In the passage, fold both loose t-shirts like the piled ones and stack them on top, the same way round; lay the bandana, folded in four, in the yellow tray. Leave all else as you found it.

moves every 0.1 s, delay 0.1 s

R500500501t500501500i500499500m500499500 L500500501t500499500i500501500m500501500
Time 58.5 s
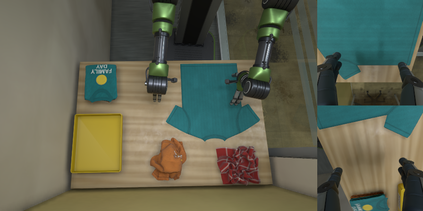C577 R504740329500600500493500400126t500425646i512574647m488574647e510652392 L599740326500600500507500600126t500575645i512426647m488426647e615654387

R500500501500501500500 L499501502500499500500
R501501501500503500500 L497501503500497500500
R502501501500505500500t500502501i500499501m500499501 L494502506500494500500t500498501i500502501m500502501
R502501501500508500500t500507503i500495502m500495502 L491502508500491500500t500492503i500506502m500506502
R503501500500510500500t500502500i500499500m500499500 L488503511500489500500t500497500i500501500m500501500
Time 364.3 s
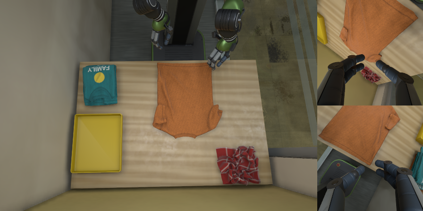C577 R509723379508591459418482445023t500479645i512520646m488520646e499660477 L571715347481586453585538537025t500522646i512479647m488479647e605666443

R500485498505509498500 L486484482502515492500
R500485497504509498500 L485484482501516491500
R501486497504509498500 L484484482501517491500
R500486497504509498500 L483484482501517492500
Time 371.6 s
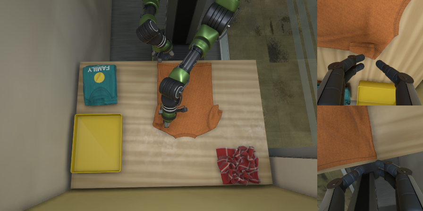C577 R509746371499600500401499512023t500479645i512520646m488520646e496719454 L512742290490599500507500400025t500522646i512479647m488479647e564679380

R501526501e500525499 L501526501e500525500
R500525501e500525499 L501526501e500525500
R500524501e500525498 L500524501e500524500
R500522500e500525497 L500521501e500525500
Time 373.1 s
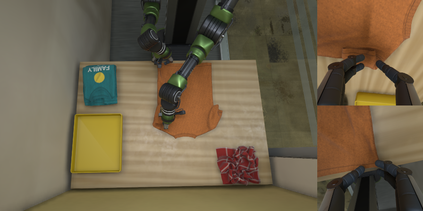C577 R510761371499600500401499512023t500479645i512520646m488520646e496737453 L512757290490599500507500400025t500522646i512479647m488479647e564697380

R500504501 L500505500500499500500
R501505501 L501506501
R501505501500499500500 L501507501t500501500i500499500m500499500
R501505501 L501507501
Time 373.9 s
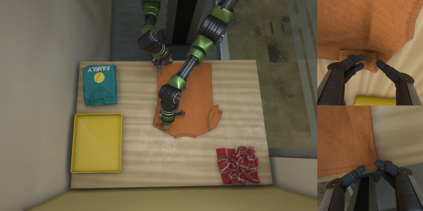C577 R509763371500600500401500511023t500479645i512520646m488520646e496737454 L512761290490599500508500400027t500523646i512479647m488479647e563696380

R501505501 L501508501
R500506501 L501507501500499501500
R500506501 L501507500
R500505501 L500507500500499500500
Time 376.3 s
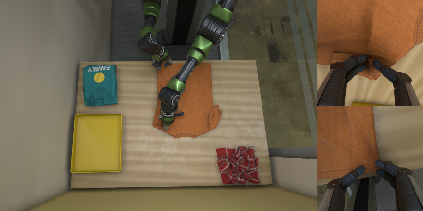C577 R509768371501600500400501510023t500479645i512520646m488520646e496737455 L512767290489599500510501401012t500514643i512485645m488485645e562692378

L500500502t500487495i500511497m500511497
Lt500489495i500510497m500510497
Lt500490496i500509497m500510497
Lt500493498i500507498m500507498
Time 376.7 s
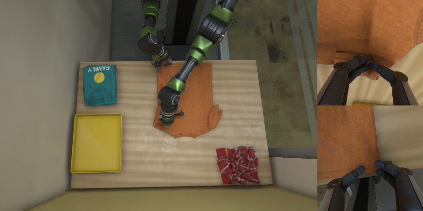C577 R509768371501600500400501510023t500479645i512520646m488520646e496737455 L512767290489599500510501401000t500506642i512493644m488493644e562693378

L501501501m500506498
Lt500490495i500509496m500509496
Lt500489495i500510496m500510496
Lt500487493i500512495m500512495
Lm500512495
Lt500486493i500513495
Lm500512495
hold
Li500513494m500513494
Lt500485492
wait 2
R501501501
R501502501
R501503501
R500504501
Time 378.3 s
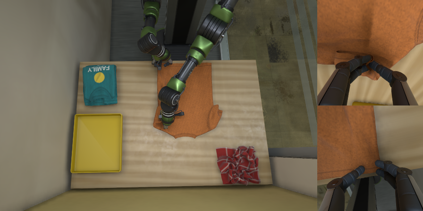C577 R509768371501600500400501510023t500479645i512520646m488520646e496737456 L512767290489599500510501401000t500506642i512494645m488493644e562693378

R500504501
R500504501
Ri500501501
Rm500500501
Rt500499501 L500500501
hold
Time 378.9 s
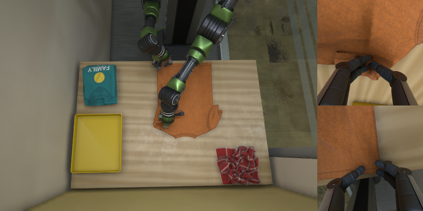C577 R509769371501600500400501510023t500479645i512519646m488520646e496737456 L512767290489599500510501401000t500506642i512494645m488493644e562693378

hold
R501503501
Ri500502500
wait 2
Rt500501500i500500501m500499500
R502503501t500505498i500497499m500496499
Rt500509497i500493498m500493498
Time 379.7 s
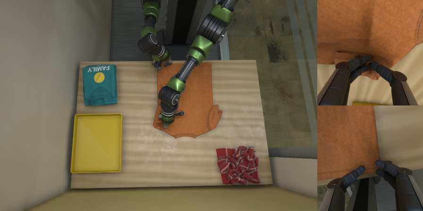C577 R509768371501600500400501510023t500480645i512520647m488520647e496737456 L512767290489599500510501401000t500506642i512494645m488494644e562693379

R503503501t500514495i500489497m500489497
R504502501t500517493i500486495m500487495
R504502501500499500500i500488496m500488496
R504502500t500508497m500492498
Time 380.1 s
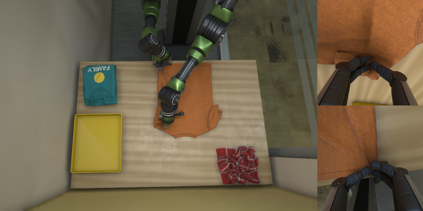C577 R510769371500600500400500509000t500495640i512508643m488509643e496737456 L512767290489599500510501401000t500506642i512494645m488493644e562693379

R503502500t500505499i500495499m500494499
R503503500t500506498i500495499
R503503501t500506498m500494498
R504503501t500508497i500493498m500492498
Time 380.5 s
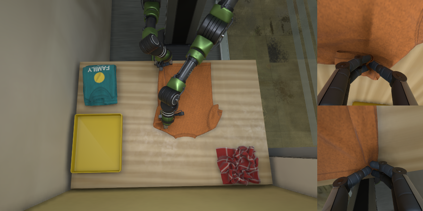C577 R511769371500600500400500509000t500495641i512508644m488508644e496737455 L512767290489599500510501401000t500506642i512494645m488494644e562693379

R504503501m500492497
R504503501t500511495i500490496m500489496
R504504501t500512493i500489495m500488495
R504503501t500513493i500488495m500487495
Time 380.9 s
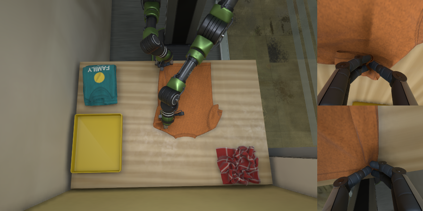C577 R512769371500600500400500509000t500495641i512507644m488508644e496737455 L512767290489599500510501401000t500506642i512494645m488493644e562693379

R504503501
hold
R503503501
hold
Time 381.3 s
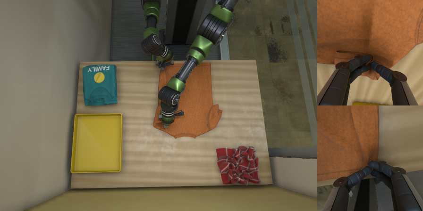C577 R513769371500600500400500509000t500495641i512507644m488508644e496737455 L512767290489599500510501401000t500506642i512494645m488493644e562693379

hold
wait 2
R501502502500501500500 L501498501
R501501502 L501495501
R501499502 L501490501500500499500
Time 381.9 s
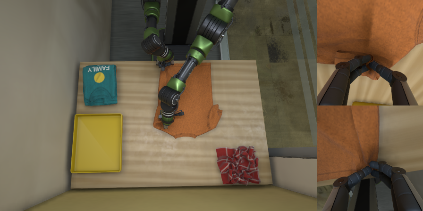C577 R514769371500600500400500509000t500495641i512507644m488508644e496737455 L512767290489599500510501401000t500506642i512494645m488493644e562694379

R501496501500501500500 L501486501
R501494501 L502483502500501499500
R502493501 L504482502500501499500
R502492501 L505482502500501499500
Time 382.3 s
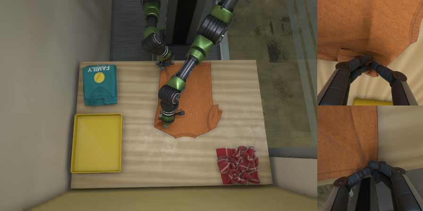C577 R514768371500600500401500510000t500495641i512507644m488508644e496737455 L512762291490600500510501400000t500506642i512494645m488493644e563696380

R503492501 L506482502500501499500
R503492501 L508482503500501499500
R504493501 L510483503500501499500
R505494501 L510484504500501499500
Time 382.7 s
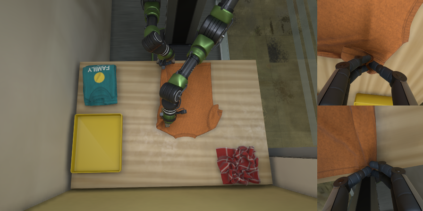C577 R514765371500600500401500510000t500495641i512507644m488508644e495737455 L514756291492600500509501400000t500506642i512494645m488493644e564698381

R505495500 L510486503500501499500
R504496500 L509490503
R503497500 L507493502
hold
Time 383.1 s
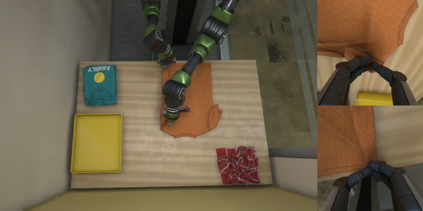C577 R516763371500600500401500510000t500495641i512507644m488508644e495737454 L518751292493600500507500400000t500506642i512494645m488494644e566701383

hold
L501500501
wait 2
R501500501 L501498501
R501499501 L500495502
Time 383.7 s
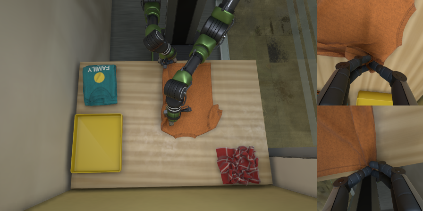C577 R516762371500600500401500510000t500495641i512507644m488508644e495737453 L519749292493600500507501400000t500506642i512494645m488493644e567702383

R501498501 L500491503
R501498501 L499488504
R502497501 L499485504
R503497501 L500484504
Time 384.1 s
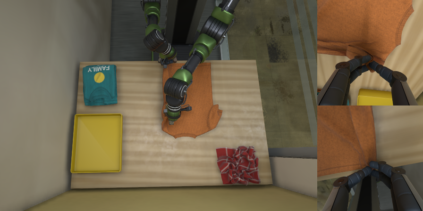C577 R517761371500600500401500510000t500495641i512507644m488508644e495737453 L518745293493600500507501400000t500505642i512494645m488493644e567702383

R504497501 L500483503500501500500
R504497501 L501484503
R505497501 L504485502500500499500
R507498501 L507486502
